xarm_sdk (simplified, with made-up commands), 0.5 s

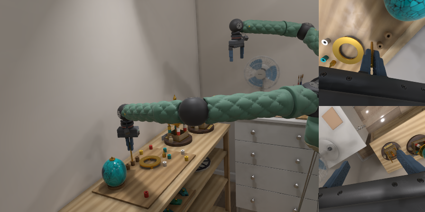R 726 -142 1329, 0 0 -100, 0 100 0, 110. L 837 707 973, 0 0 -100, 78 63 0, 7. Base. Camera -373 1497 1644, 73 -62 -30, -67 -74 -9
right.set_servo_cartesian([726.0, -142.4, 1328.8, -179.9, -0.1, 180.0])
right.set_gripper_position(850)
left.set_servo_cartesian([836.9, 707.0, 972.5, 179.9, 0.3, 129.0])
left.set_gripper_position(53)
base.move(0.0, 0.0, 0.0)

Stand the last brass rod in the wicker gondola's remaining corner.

right.set_servo_cartesian([726.4, -142.4, 1328.8, -179.9, -0.1, 180.0])
left.set_servo_cartesian([799.4, 583.3, 1006.9, 180.1, 0.4, 129.0])
left.set_gripper_position(0)
base.move(0.0, 0.1, 0.0)
